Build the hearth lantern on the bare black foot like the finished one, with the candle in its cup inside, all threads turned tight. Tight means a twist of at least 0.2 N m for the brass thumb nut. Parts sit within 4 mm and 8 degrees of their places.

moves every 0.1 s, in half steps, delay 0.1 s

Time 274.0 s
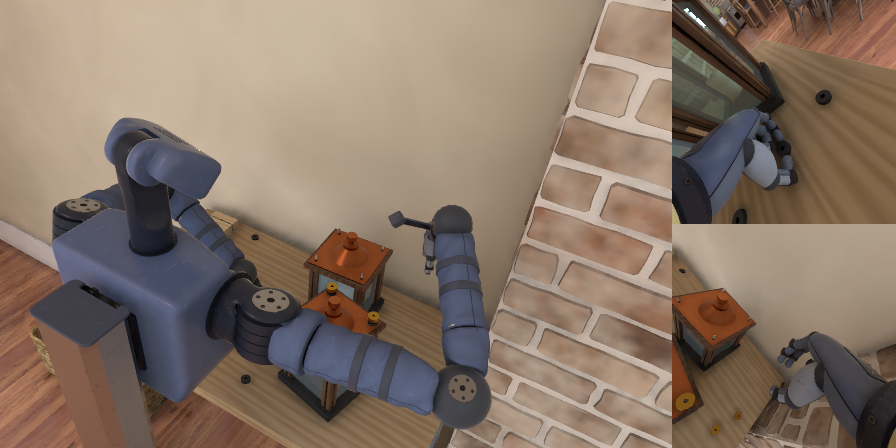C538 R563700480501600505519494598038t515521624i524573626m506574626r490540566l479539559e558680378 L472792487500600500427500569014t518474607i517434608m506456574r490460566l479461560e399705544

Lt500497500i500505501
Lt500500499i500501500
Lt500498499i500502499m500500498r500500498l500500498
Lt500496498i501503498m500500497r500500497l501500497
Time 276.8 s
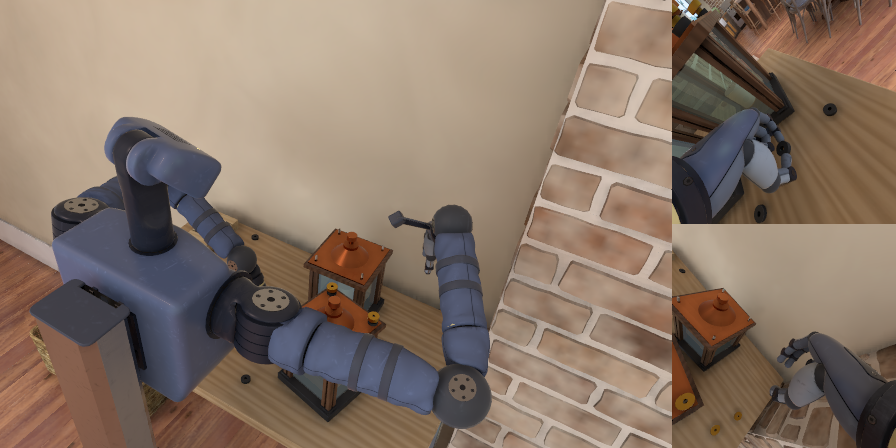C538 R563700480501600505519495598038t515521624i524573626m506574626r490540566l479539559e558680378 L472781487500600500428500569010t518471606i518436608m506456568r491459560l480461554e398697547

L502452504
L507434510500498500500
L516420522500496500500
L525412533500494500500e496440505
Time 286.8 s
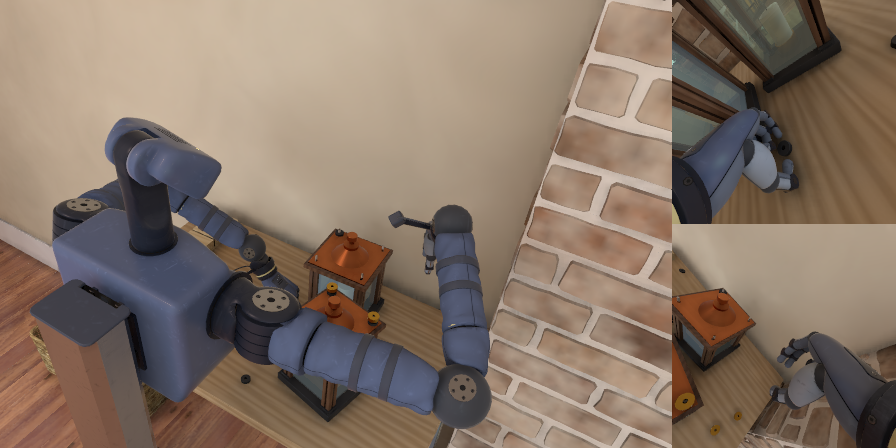C538 R563700480501600505519495598038t515521624i524573626m506574626r490540566l479539559e558680379 L480792516500600500412500548023t517480606i516427608m506456574r490460566l478461559e393704546

hold
Li500499500
hold
hold
L499502502t500495500i500504501
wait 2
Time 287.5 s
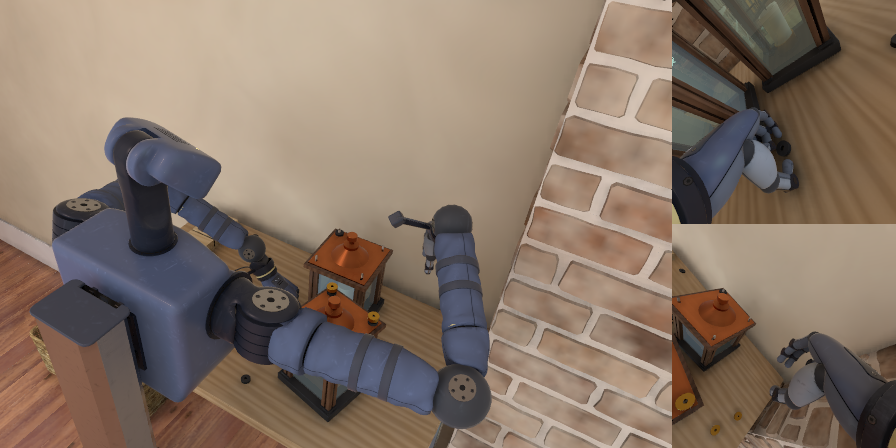C538 R563700480501600505519495598038t515521624i524573626m506574626r490540566l479539559e558680378 L480792516500600500412500548020t517478606i517428607m506456574r490460566l478461559e393704546

Lt500497500i500505500
hold
Li500505500
Lt501498500i501504501
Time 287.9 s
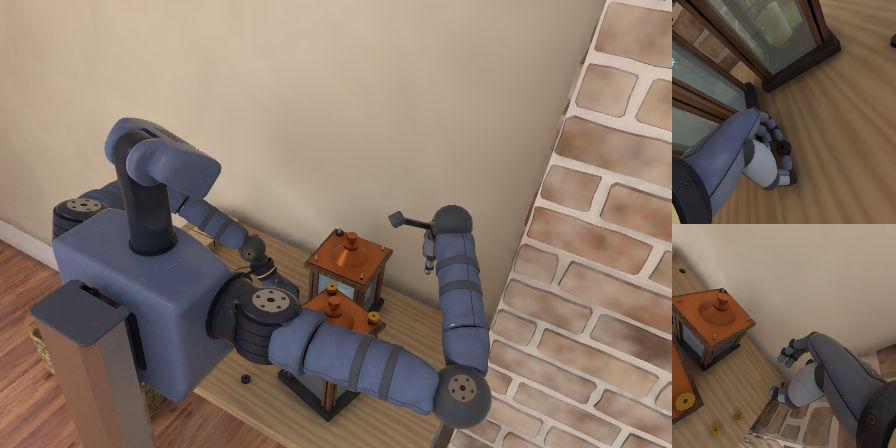C538 R563700480501600505519495598038t515521624i524573626m506574626r490540566l479539559e558680378 L480792516500600500412500548014t517474606i517433607m506456574r490460566l478461559e393704546

Lt501498500i501504501
Lt500497500i500504501
Lt500500499i500501499
Lt500497498i500503498m500500497r500499498l501499498
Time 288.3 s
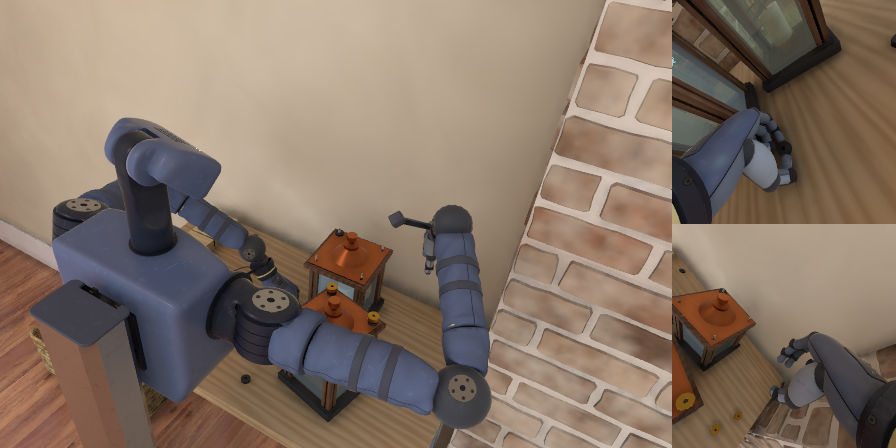C538 R563700480501600505519494598038t515521624i524573626m506574626r490540566l479539559e558680378 L480792516500600500412500548011t517472607i518437608m506456574r490460566l478461559e393704546

Lr500500497
L500496500t500496499i500504499m500500497l501499497
L500484500i501505499m500500497r500500497
L500468500t500497499m500500497r500500497l500500498
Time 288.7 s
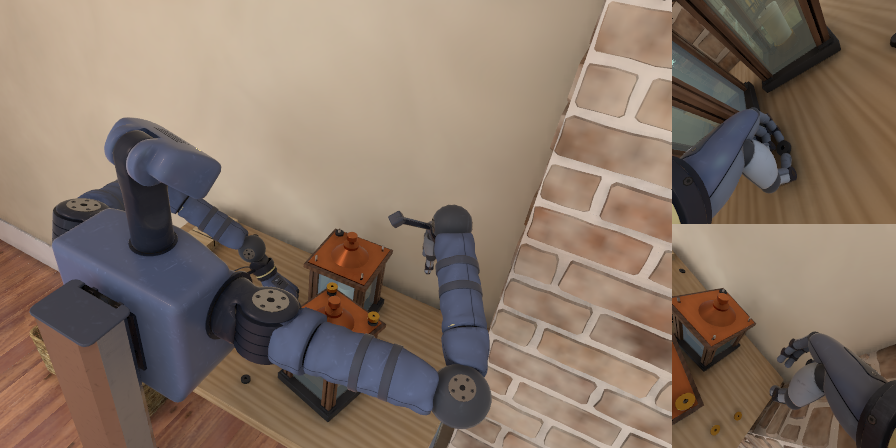C538 R563700480501600505519495598038t515521624i524573626m506574626r490540566l479539559e558680379 L480791516499600500412500548010t518471606i518436607m506456571r490460563l479460557e393703546

L500456500m500500497r500500497l500500498
L500456500m500500497r500500497l500500498
L500464500
L500476500m500500497r500499497l500499498e499480504
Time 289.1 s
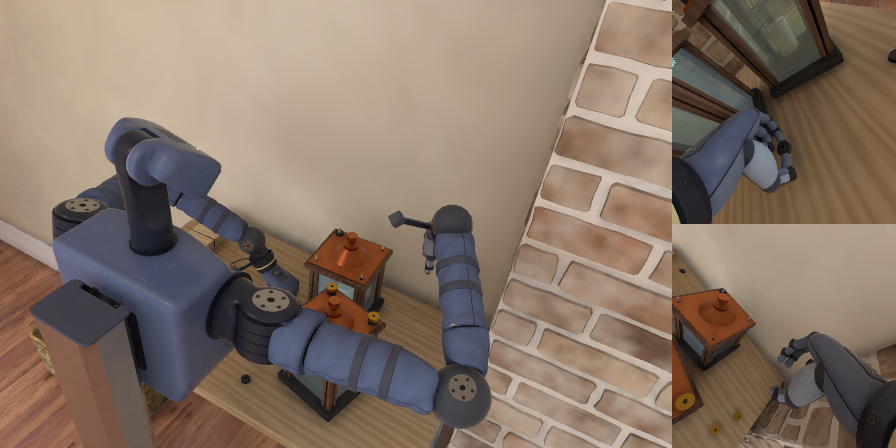C538 R563700480501600505519495598038t515521624i524573626m506574626r490540566l479539559e558680379 L480784517500600500412500548009t518471606i518436608m506456567r490460560l479460555e391700547

hold
hold
Lm500499498r500499498l500499498
hold
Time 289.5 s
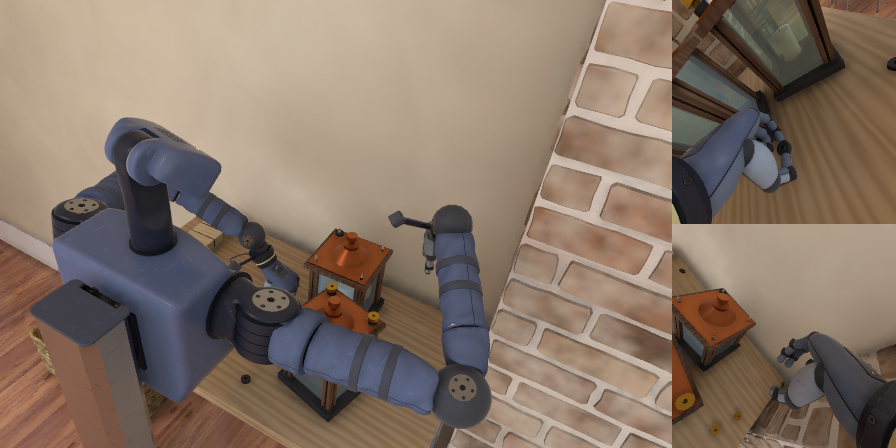C538 R563700480501600505519495598038t515521624i524573626m506574626r490540566l479539559e558680379 L480781517500600500412500548009t518471606i518436608m506456565r490459558l478459553e391697548

Li501506498l501501500
Ll501501501
hold
hold
hold
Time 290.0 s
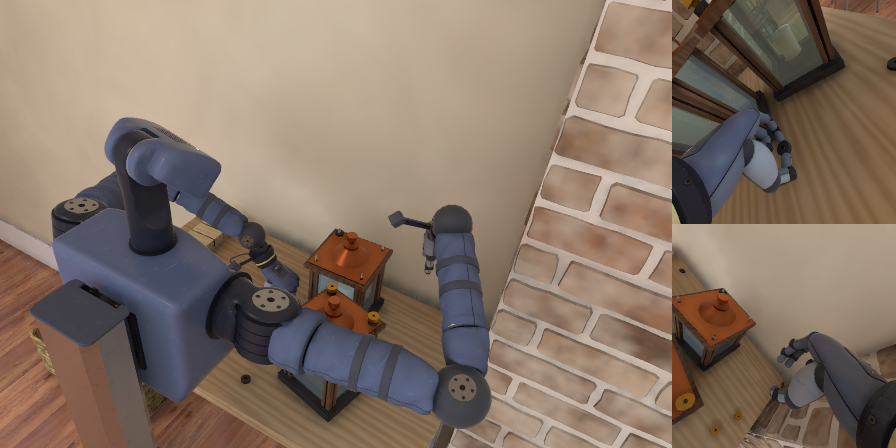C538 R563700480501600505519495598038t515521624i524573626m506574626r490540566l479539559e558680378 L480781516500600500412500548010t518471606i518436608m506455563r490458556l479459552e391697548

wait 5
L501490506
L500476513
L501456526
L500438537
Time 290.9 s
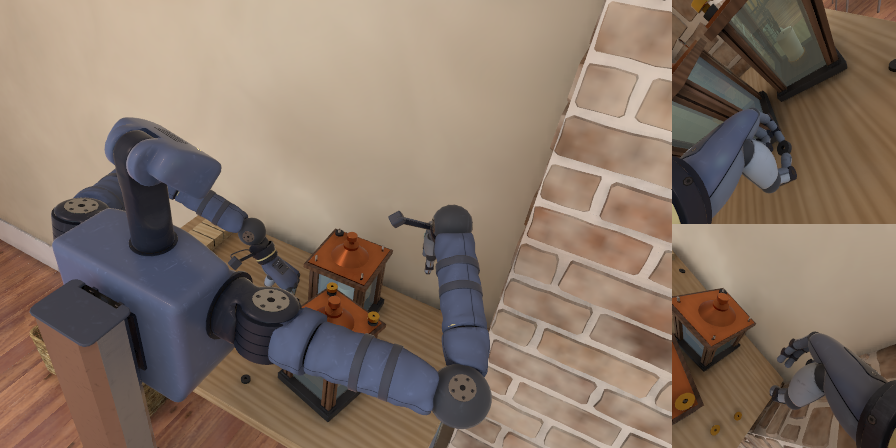C538 R563700480501600505519495598038t515521624i524573626m506574626r490540566l479539559e558680378 L480777519500600500412500548010t518471606i518436608m506455563r490458556l479459552e390696548

L500422547
L501412553500498500500e474458505
L501406556e479454505
L503406557e483462503
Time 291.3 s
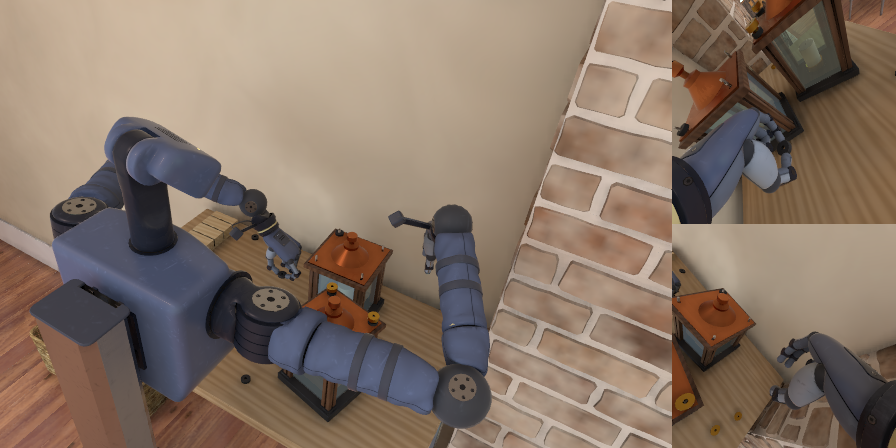C538 R563700480501600505519494598038t515521624i524573626m506574626r490540566l479539559e558680378 L480757531500600500412500547010t518471606i518436608m506455563r490458556l479459552e384686549

L504408555501500498500e489466502
L502410554e493464502
L505412554e503464500
L512416551500498500500
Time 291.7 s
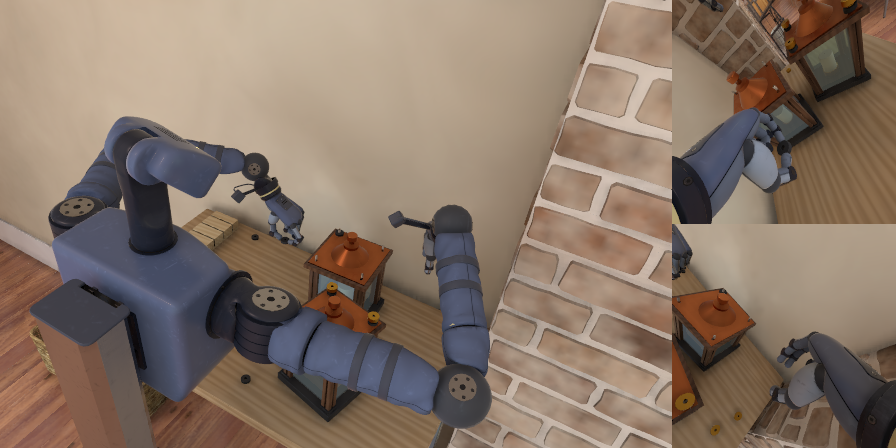C538 R563700480501600505519494598038t515521624i524573626m506574626r490540566l479539559e558680378 L481737543501600501412500547010t518471606i518436608m506455563r490458556l479459552e383679549

L531434538
L549452524
L559476494
L559490464e554490495
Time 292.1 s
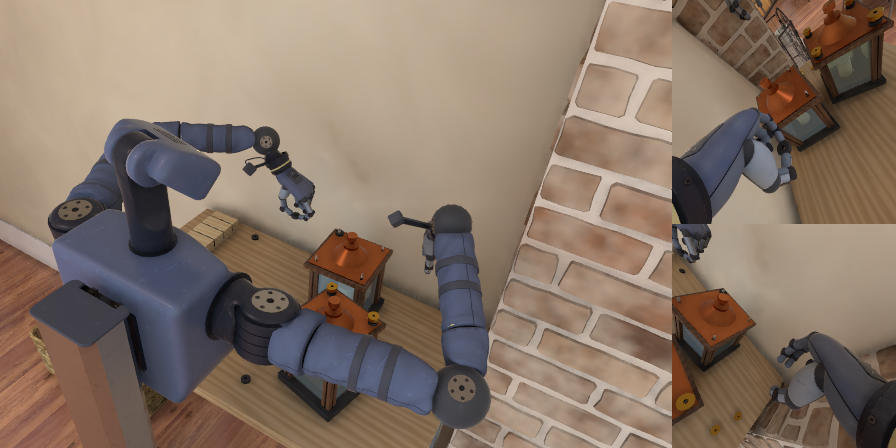C538 R563700480501600505519494598038t515521624i524573626m506574626r490540566l479539559e558681379 L488727548501600500411501546010t518471606i518436608m506455563r490458556l479459552e389676549

L550498432501498498500e539482494
L535500412e529478494
L524504403e525478493
L519508410
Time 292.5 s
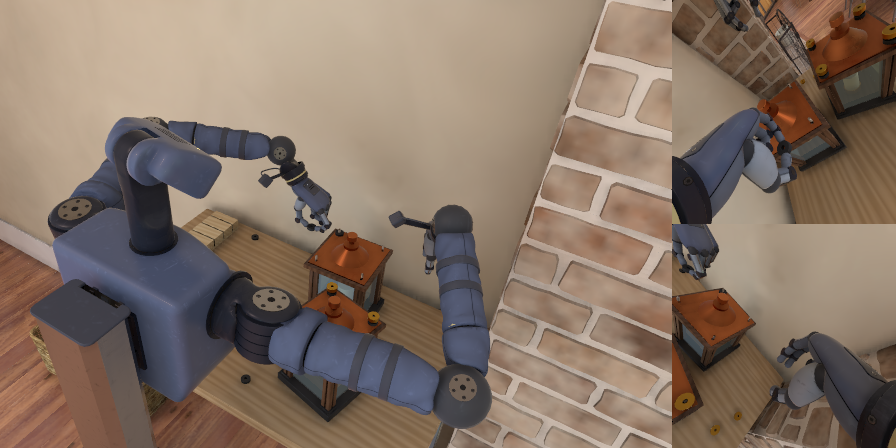C538 R563700480501600505519495598038t515521624i524573626m506574626r490540566l479539559e558680378 L498726533501600501411501546010t518471606i518436608m506455563r490458556l479459552e398672548

L515518429
L511524451
L506524475
L500520493
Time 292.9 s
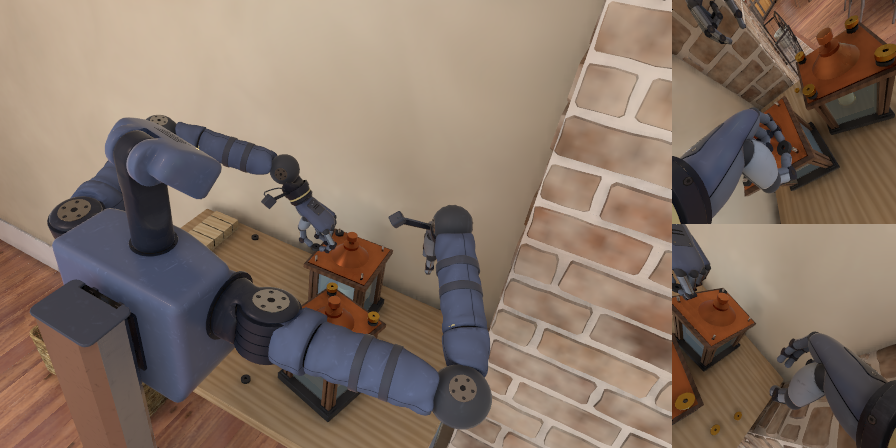C538 R563700480501600505519495598038t515521624i524573626m506574626r490540566l479539559e558680378 L502730519501600501411501546010t518471606i518436608m506455563r490458556l479459552e403670547

L498510499
hold
hold
hold
hold
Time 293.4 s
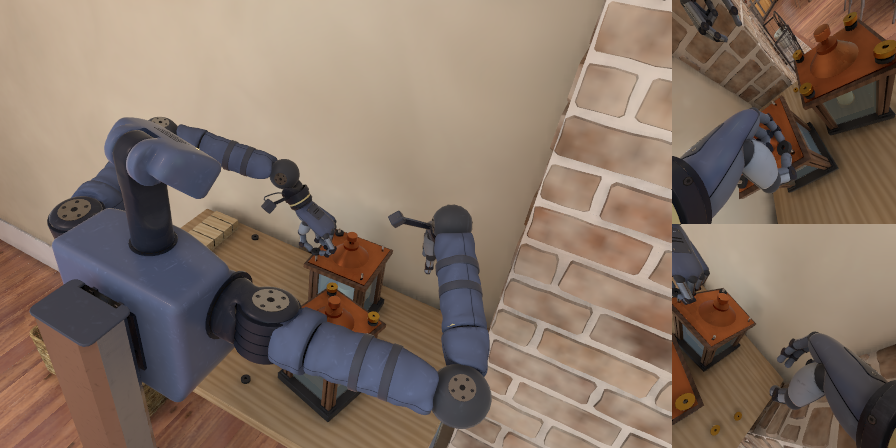C538 R563700480501600505519495598038t515521624i524573626m506574626r490540566l479539559e558680378 L502732518501600501411501546010t518471606i518436608m506455563r490458556l479459552e404671547

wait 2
L500502500
L502504501
L502506501
L502506501
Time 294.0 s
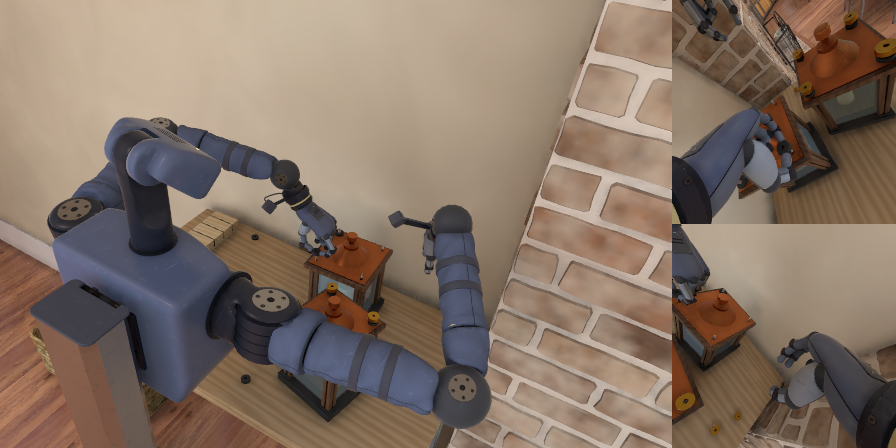C538 R563700480501600505519495598038t515521624i524573626m506574626r490540566l479539559e558680378 L502733519501600501411501546010t518471606i518436608m506455563r490458556l479459552e404672547

L500504500
L500502500
L500504500
L500506500
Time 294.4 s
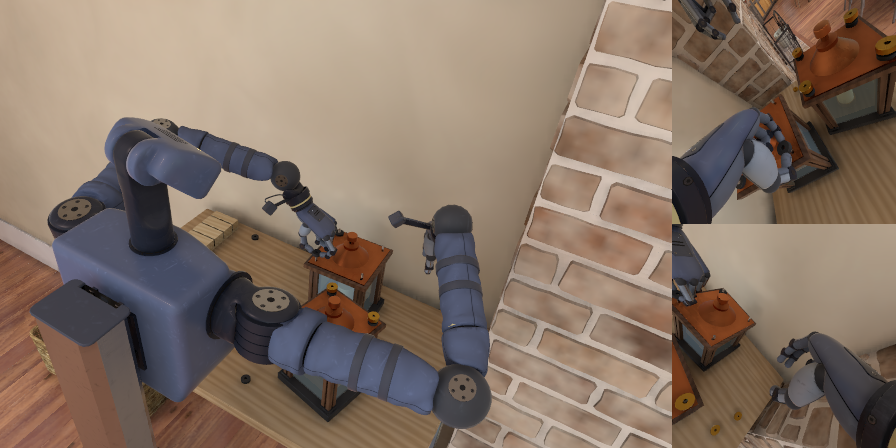C538 R563700480501600505519495598038t515521624i524573626m506574626r490540566l479539559e558680378 L502734519501600501411501546010t518471606i518436608m506455563r490458556l479459552e404672547

L500508500
L500512500
L497518500
L497520500
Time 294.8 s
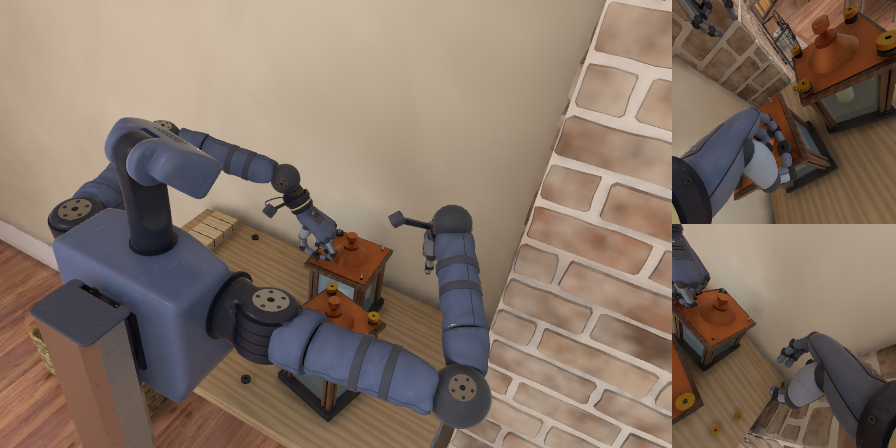C538 R563700480501600505519495598038t515521624i524573626m506574626r490540566l479539559e558680378 L502736519501600501411501546010t518471606i518436608m506455563r490458556l479459552e404673547

L500516500
L500510500
hold
hold
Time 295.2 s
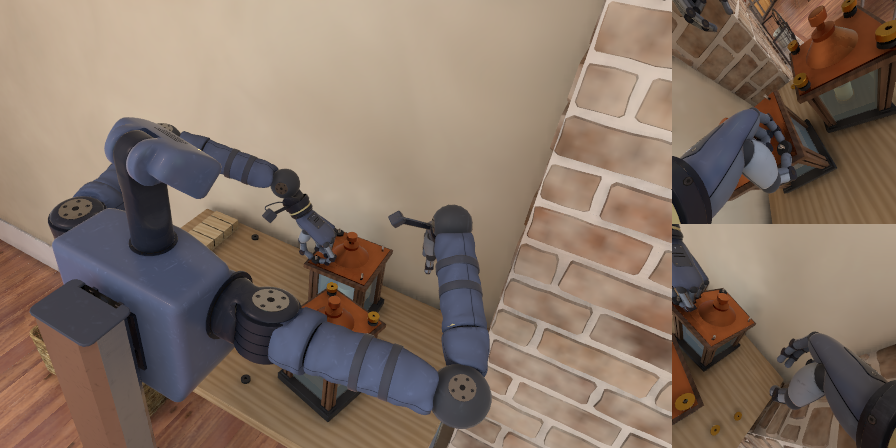C538 R563700480501600505519495598038t515521624i524573626m506574626r490540566l479539559e558680378 L502739519501600501411501546010t518471606i518436608m506455563r490458556l479459552e405675547

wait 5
Lt500499499i501503499
Lt499500500i500501500
Lt500502500i500499500
Lt500503501i500497500
Lt500504501i500496500
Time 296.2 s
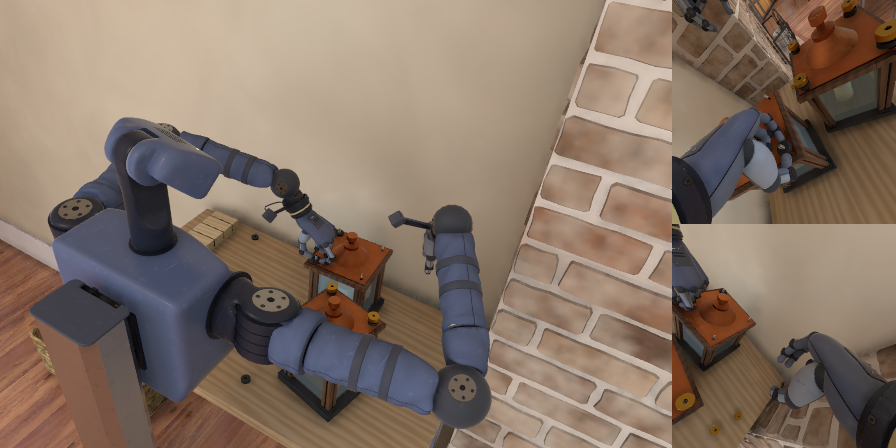C538 R563700480501600505519495598038t515521624i524573626m506574626r490540566l479539559e558680378 L502739519501600501411501546011t518472607i518436608m506455563r490458556l479459552e405675547

Lt499508501i499491500m500501503r500501502l500500502
Lt499508499i498490499m500500506l500501504
Lt499505499i498491499m500500506r500501506l500501503
Lt499501499i498494500m500500506r500501504l501502503
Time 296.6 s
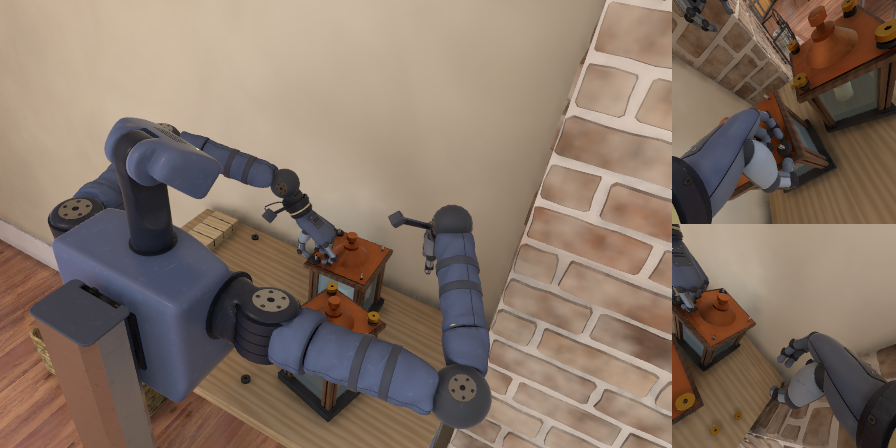C538 R563700480501600505519495598038t515521624i524573626m506574626r490540566l479539559e558680378 L502739519501600501411501546024t517480607i517426607m506456567r490459558l478460555e405675547

Li500501500m500501505l501501503
Lt500499500m500501504r500500502
Li500504501r500500502
Lr500500502l500500502
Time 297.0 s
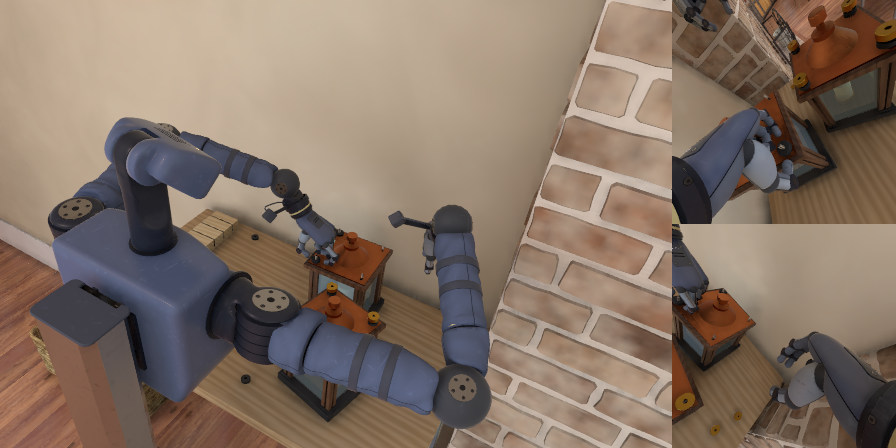C538 R563700480501600505519495598038t515521624i524573626m506574626r490540566l479539559e558680378 L502739519501600501411501546024t516480606i516425607m506457573r491460562l479461557e405675547

Li500501500m500500501r500500502
L500498500
L500492500r499500502
L493484500e492486501
L478478496500504500500e480482503
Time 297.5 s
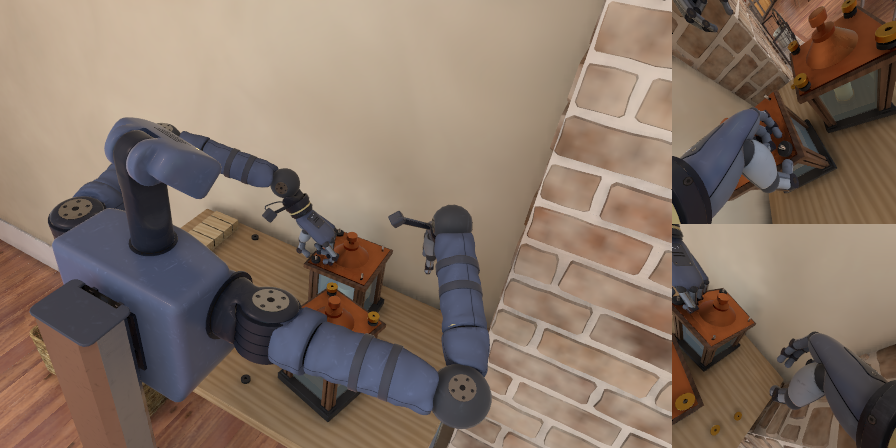C538 R563700480501600505519495598038t515521624i524573626m506574626r490540566l479539559e558680378 L502739519501600501411501546022t517479606i517427607m506457574r490460565l479461559e405675547

L458478493500508500500e462488507
L434484491500512500500e443496510
L419490482500516500500e434494508
L415496467500520500500
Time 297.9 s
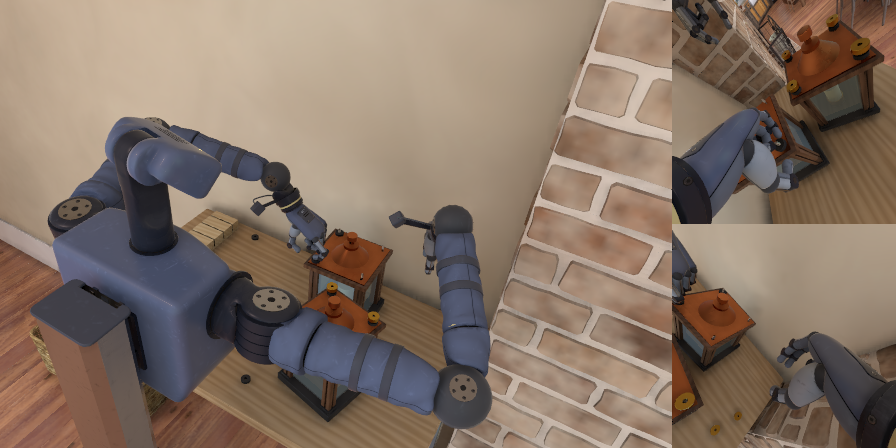C538 R564700480501600506519494598038t515521624i524573626m506574626r490540566l479539559e558680378 L493734518502600501414501551023t517479606i517427607m506457574r490460566l479461560e397672548

L420498451499522502500
L428500432499522502500
L435500420499522502500e474490498
L440500416499520502500
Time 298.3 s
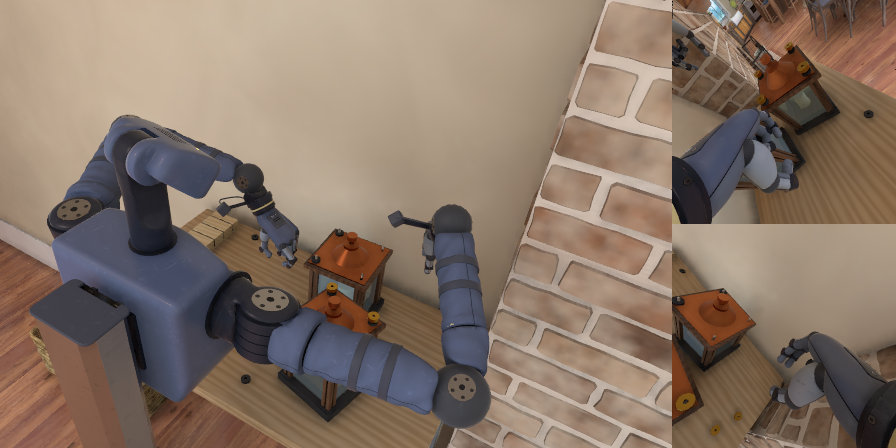C538 R563700480501600505519495598038t515521624i524573626m506574626r490540566l479539559e558680378 L476734507502600501423501563023t517480606i517427607m506457574r490460566l479461560e384672549

L442504417499520502500
L446510418499522502500
L457526426499522502500e519504501
L472546437499520502500
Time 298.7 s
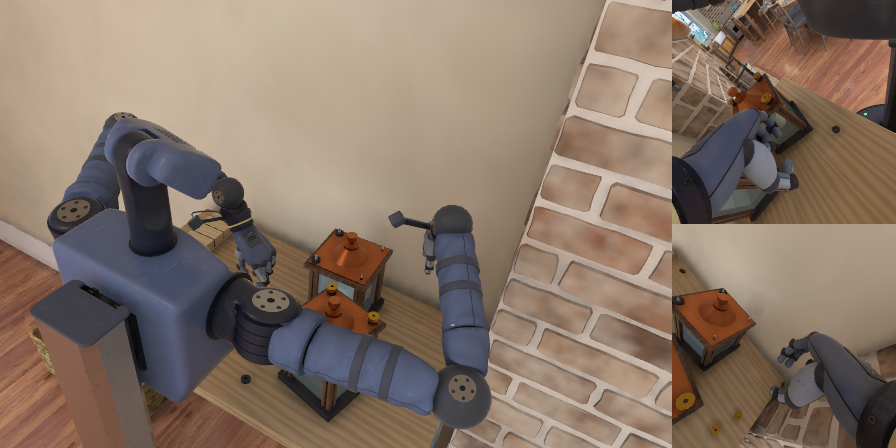C538 R563700480501600505519494598038t515521624i524573626m506574626r490540566l479539559e558680379 L463735489501600501434500575023t517480606i517427607m506457574r490460566l479461560e382671549

L489568447499520502500
L500586456499522502500
L507594463500522500500
L507596463500520500500e559562491
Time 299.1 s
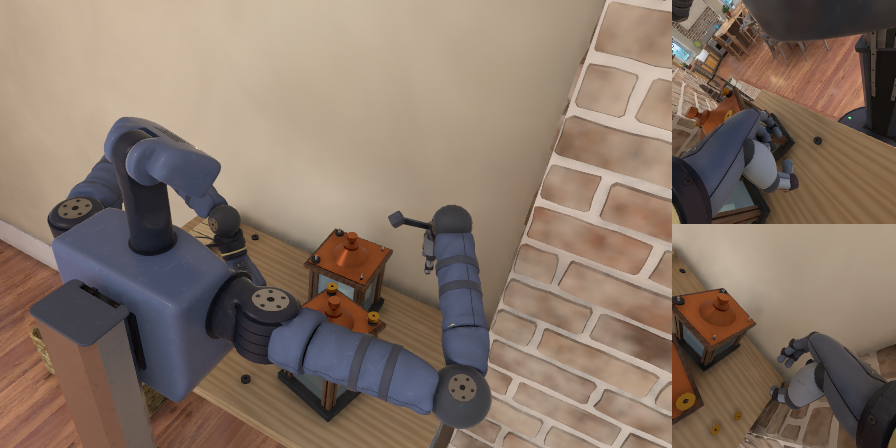C538 R563700480501600505519495598038t515521624i524573626m506574626r490540566l479539559e558680378 L460749477500600500446500584023t517480606i517427607m506457574r490460566l479461560e391678549

L509596462500520500500e560560487
L509596462500522500500e556564482
L508592466500520500500e548564478
L505582469500518500500e538558479
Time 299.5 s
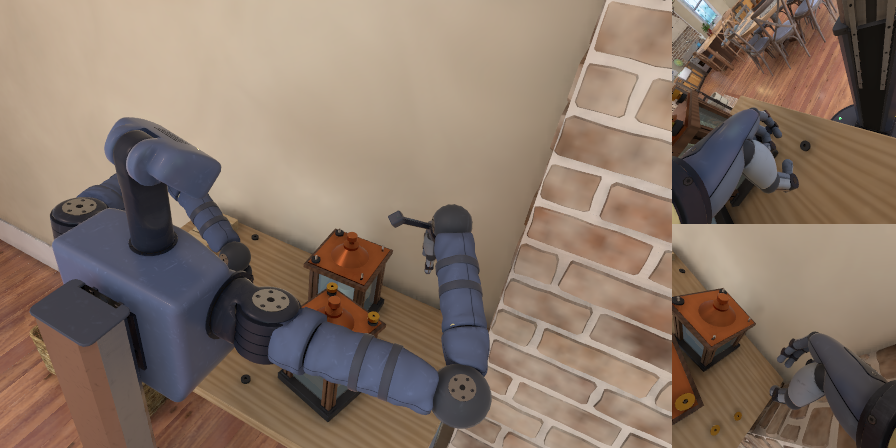C538 R563700480501600505519494598038t515521624i524573626m506574626r490540566l479539559e558680378 L461770469500600500461500592023t517480606i517427607m506457574r490460566l479461560e404693546

L505562476500514500500e529544481
L503540485501508498500e522528484
L502522491501504498500
hold
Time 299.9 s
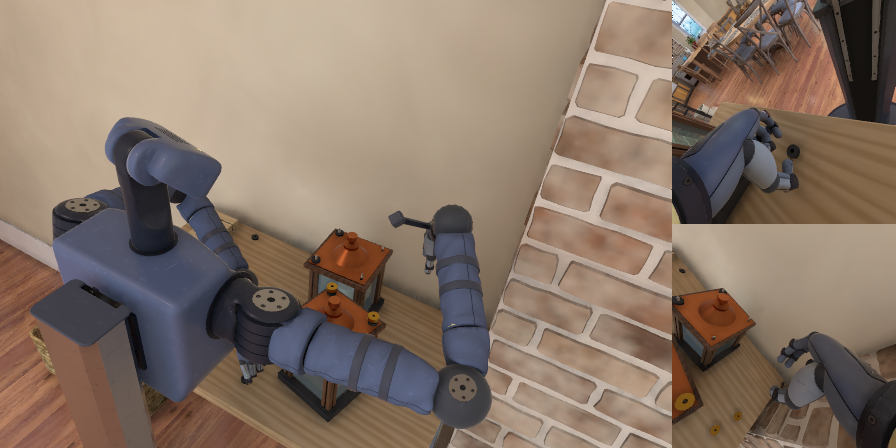C538 R563700480501600505519495598038t515521624i524573626m506574626r490540566l479539559e558680379 L463785463500600500471500596023t517480606i517427607m506457574r490460566l479461560e412703541

hold
hold
hold
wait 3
L500508500
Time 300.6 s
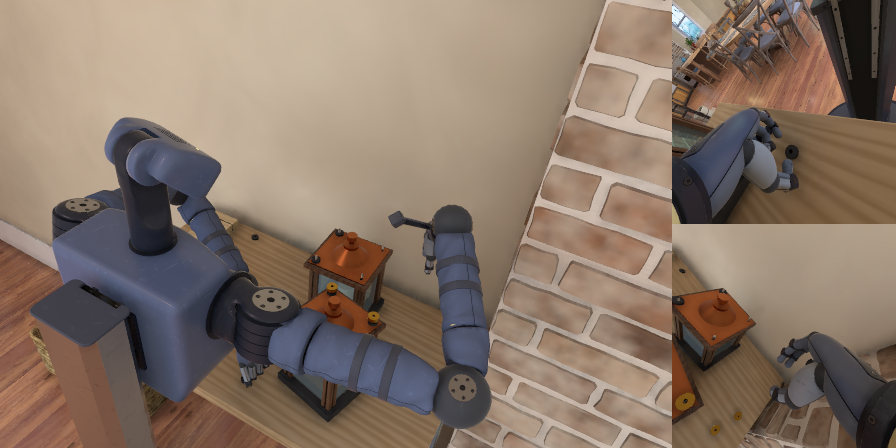C538 R563700480501600505519495598038t515521624i524573626m506574626r490540566l479539559e558680378 L463785463500600500471500596023t517480606i517427607m506457574r490460566l479461560e412703541

L500516500497500500500
L500524500
L502526501500500500500e493528492
L500524500e488532493
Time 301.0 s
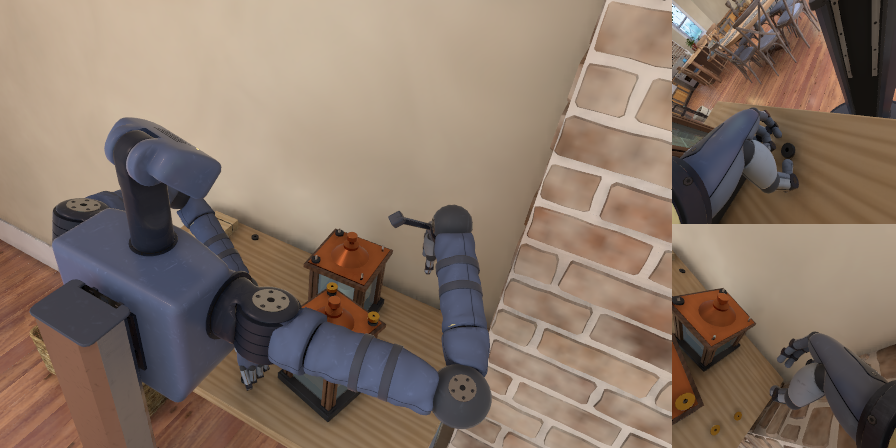C538 R563700480501600505519495598038t515521624i524573626m506574626r490540566l479539559e558680378 L463790463500600499472501596023t517480606i517427607m506457574r490460566l479461560e411707540

L499518502e486526495
Le492514497
hold
hold
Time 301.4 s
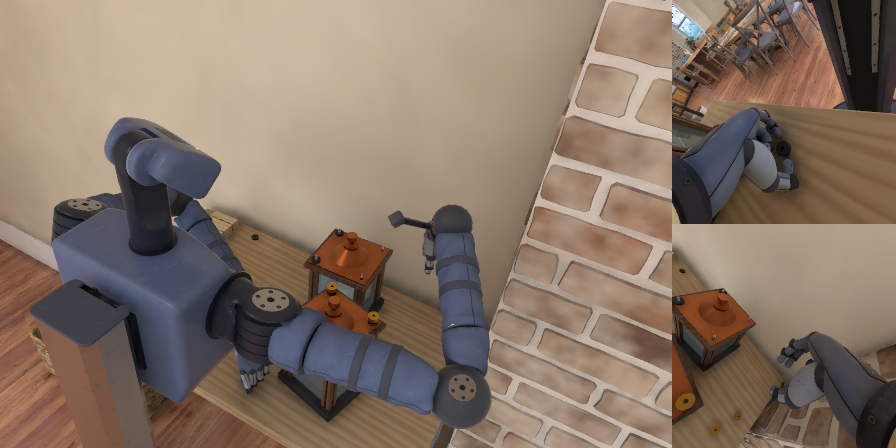C538 R563700480501600505519494598038t515521624i524573626m506574626r490540566l479539559e558680378 L463792463500600499472501596022t517480606i517427607m506457574r490460566l479461560e409711540

Lt500496500i500503501
Lt500495500i500504501
hold
Lt501497500i501505500
Li501505500
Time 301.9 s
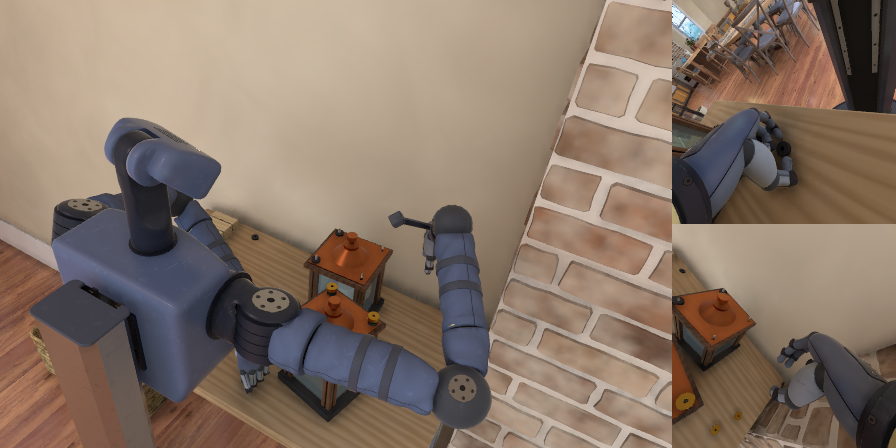C538 R563700480501600505519494598038t515521624i524573626m506574626r490540566l479539559e558680378 L463792463500600499472501596016t517475606i517431607m506457574r490460566l479461560e409711540

Lt501498500
Lt500498500i500504500
Lt500497500i500504500
Lt500497500i500504500
L500502500t500500499i500501500
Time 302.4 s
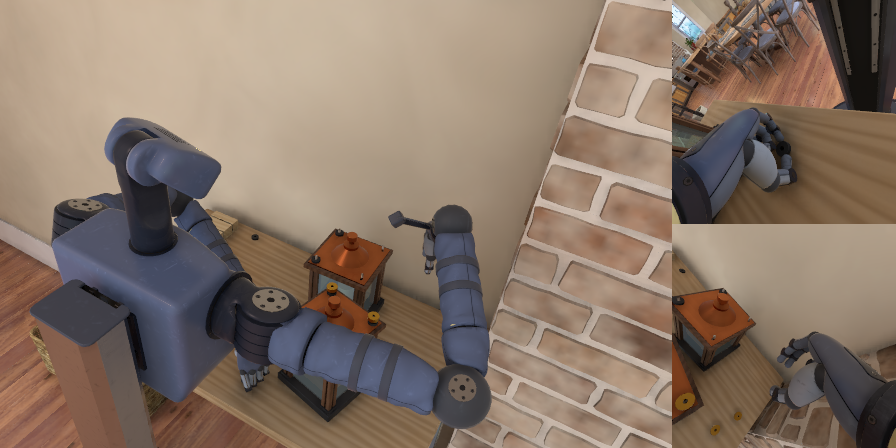C538 R563700480501600505519495598038t515521624i524573626m506574626r490540566l479539559e558680379 L463792463500600499472501596011t517473606i518436607m506457574r490460566l479461560e409711540

Lt500498499i500502499m500500498r500499498l500499498
Lt501497499i501503499m500500497r500500497l501500497
L499500502m500500497l501500497
L499490502t501496499i501505499m500500497r500500497l501499497
L500478500t500497499i500504499m500500497r500500497l501500497
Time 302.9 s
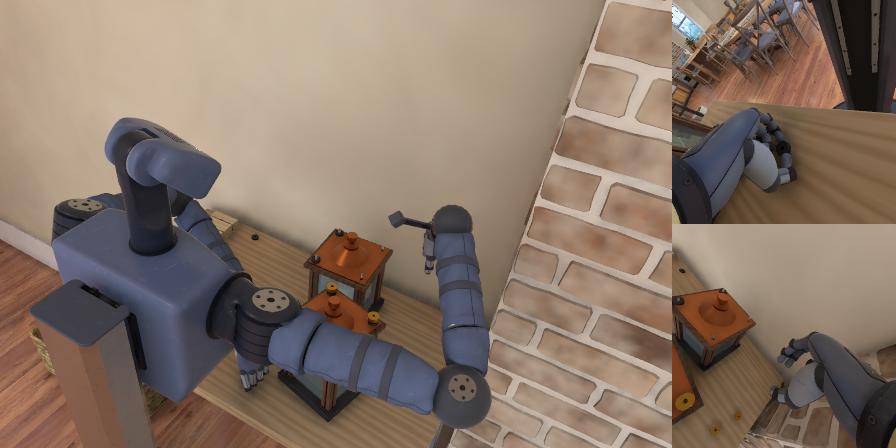C538 R563700480501600505519495598038t515521624i524573626m506574626r490540566l479539559e558680379 L463792463500600499472500596009t518471606i518436607m506457571r490460563l479461557e409711540

L500462500t499499499i500503499m500500497l500500498
L498454499m500500497r500499498l500499498
L498460499m500499498l500499499
L500472500l500499500
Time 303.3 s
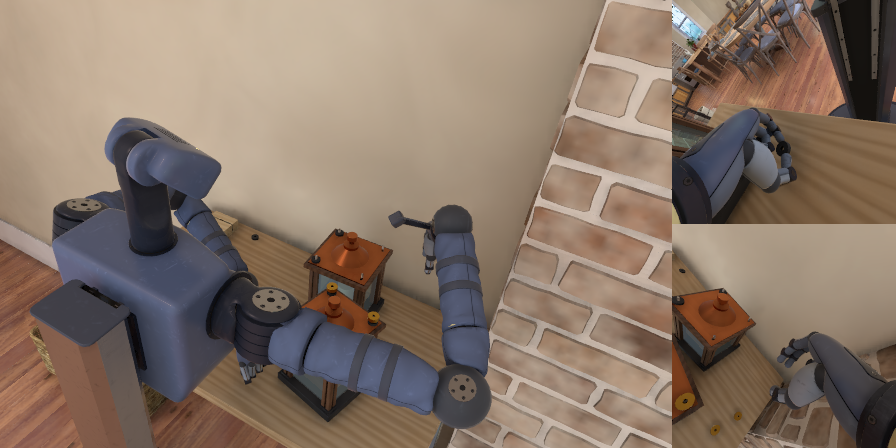C538 R563700480501600505519495598038t515521624i524573626m506574626r490540566l479539559e558680379 L463784463500600500471500596009t517471606i518436608m506457567r490460560l479460554e409707541

L500484500
hold
hold
hold
Lt500499500m500500501r500499501l501501499
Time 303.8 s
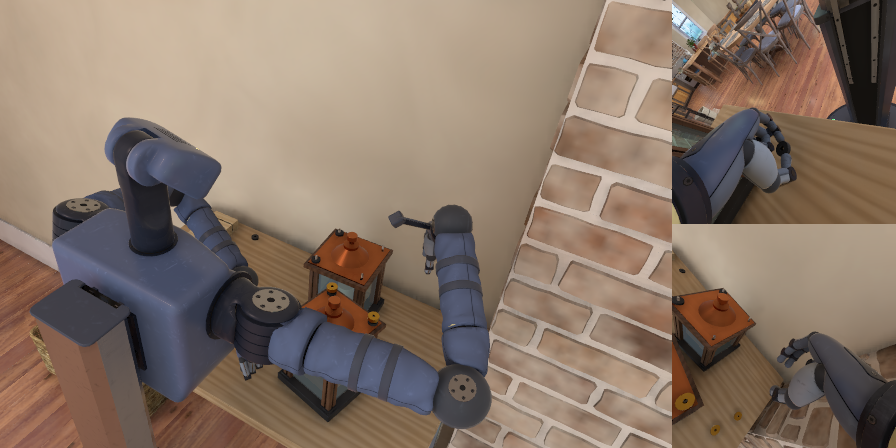C538 R563700480501600505519495598038t515521624i524573626m506574626r490540566l479539559e558680379 L463781463500600500471500596010t517471606i518436608m506456567r490459560l478460554e409705542

hold
hold
Lt500499499l501501500
hold
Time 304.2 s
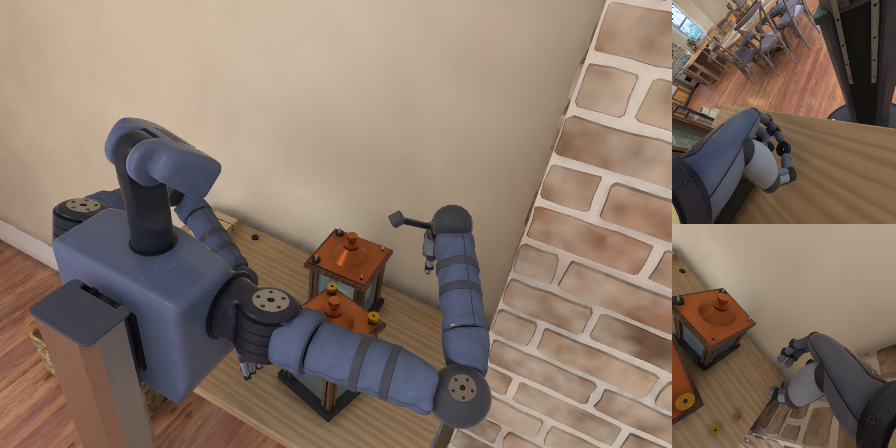C538 R563700480501600505519495598038t515521624i524573626m506574626r490540566l479539559e558680379 L463781463500600499471500596010t518471607i518436608m506456568r490458561l479460553e409705542

hold
hold
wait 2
L500488500
L500474500
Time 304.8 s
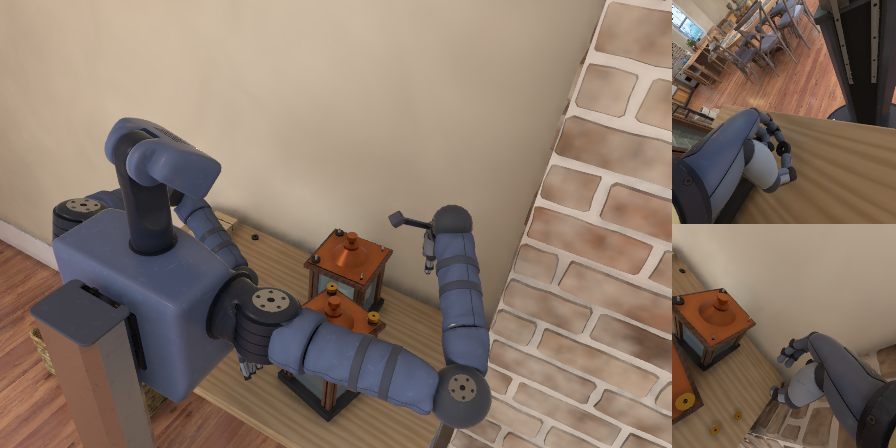C538 R563700480501600505519495598038t515521624i524573626m506574626r490540566l479539559e558680379 L463781463500600499471500596010t518471606i518436608m506456568r490458561l479461554e409705542

L500450500
L499428502e500450513
L500408500e499438514
L500396500e500434510
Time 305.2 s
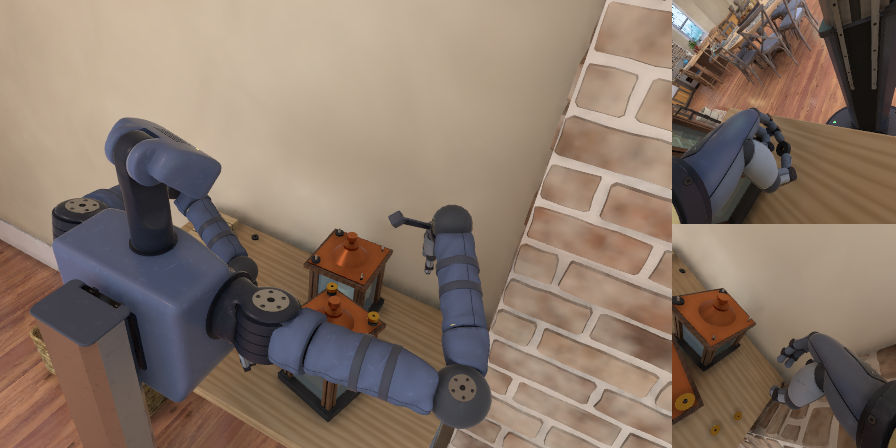C538 R563700480501600505519495598038t515521624i524573626m506574626r490540566l479539559e558680379 L463770463500600499472501596010t518471606i518436608m506456568r490458561l479461554e409698544

L500392500e496434509
L500394500e491440508
Re500498497 L502396501e492440504
L505400504499498502500e494440501
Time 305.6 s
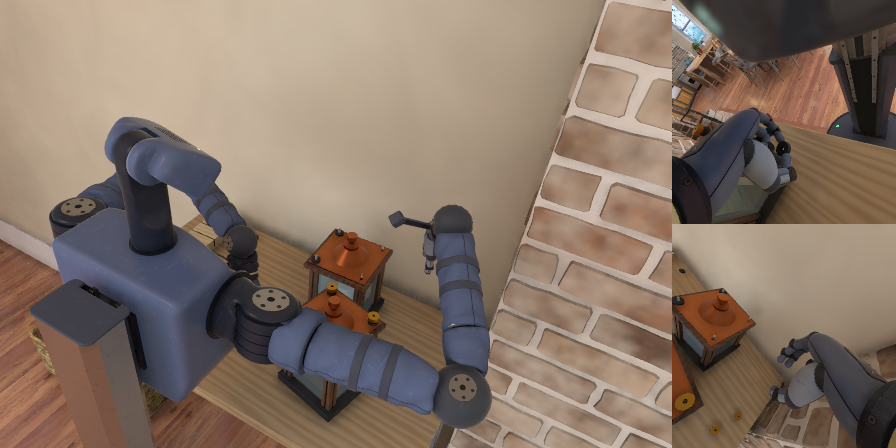C538 R563700480501600505519494598038t515521624i524573626m506574626r490540566l479539559e558680378 L463747463500600500472500596010t518471606i518436608m506456568r490458561l479461554e408684546

L519416511499494502500e496452499
L538436523500488500500e500468497
L561462535500478500500
L578482545500472500500
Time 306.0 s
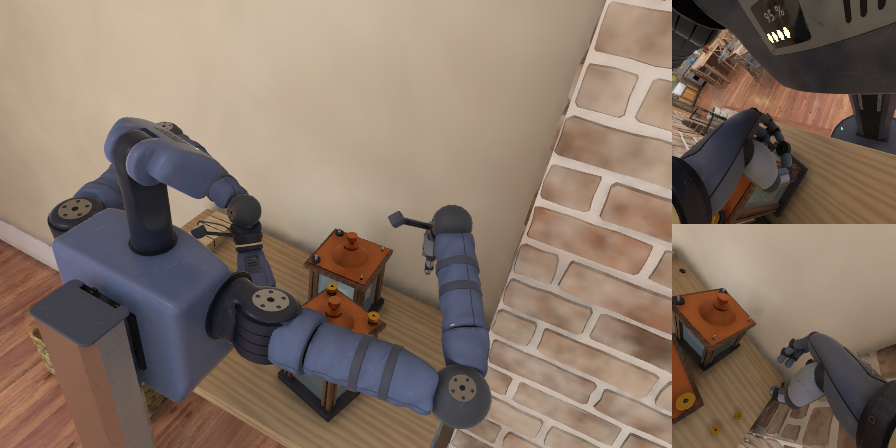C538 R563700480501600505519495598038t515521624i524573626m506574626r490540566l479539559e558680379 L469728467500600500465500594010t518471606i518436608m506456568r490458561l479461554e407673546

L588496553500470500500
L593500556500468500500e526498492
L593500556500468500500e527490490
L591500555501468498500
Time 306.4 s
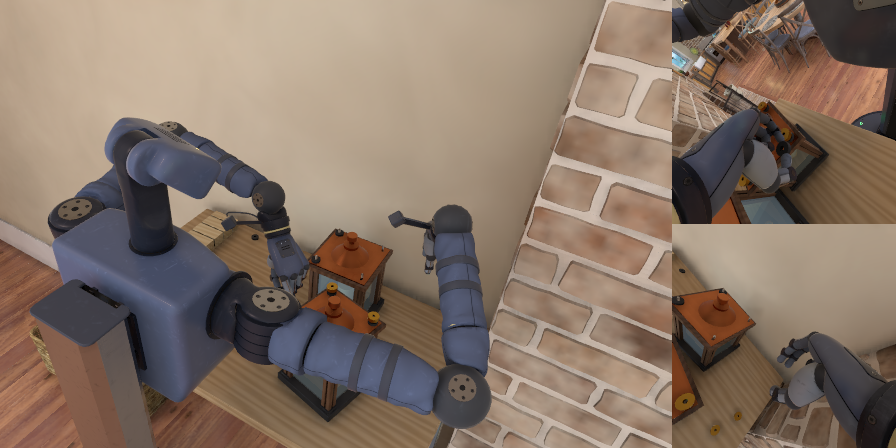C538 R563700480501600505519495598038t515521624i524573626m506574626r490540566l479539559e558680379 L485726476500600499447501585010t518471606i518436608m506456568r490458561l479461554e411673545

L591502555501468498500
L593500556501466498500
L593500556501466498500e543492479
L591500555501468498500e545492476
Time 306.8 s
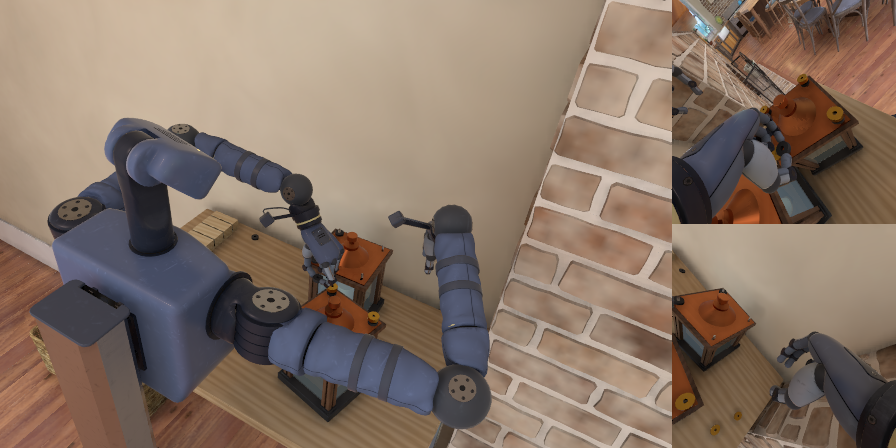C538 R563700480501600505519495598038t515521624i524573626m506574626r490540566l479539559e558680379 L508727490500600499425500567010t518471606i518436608m506456568r490458561l479461554e421672540

L588504553501470498500e546502474
L582510548501472498500e545506473
L561518538501478498500e539512477
L541526525501484498500e529524484
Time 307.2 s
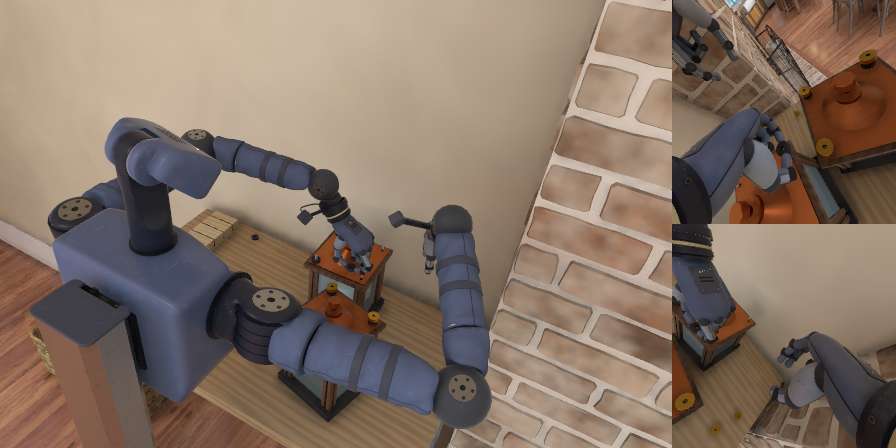C538 R563700480501600505519494598038t515521624i524573626m506574626r490540566l479539559e558680379 L525727500500600499414500551010t518471606i518436608m506456568r490458561l479461554e429672536

L520526513e512532494
L506518505e503526500
L500510500
hold
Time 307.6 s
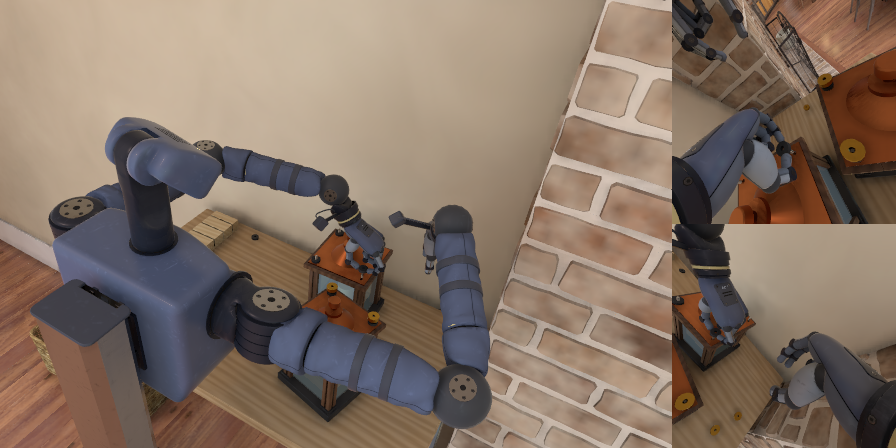C538 R563700480501600505519495598038t515521624i524573626m506574626r490540566l479539559e558680378 L531732504500600499410501544010t518471606i518436608m506456568r490458561l479461554e433678534

hold
hold
hold
hold
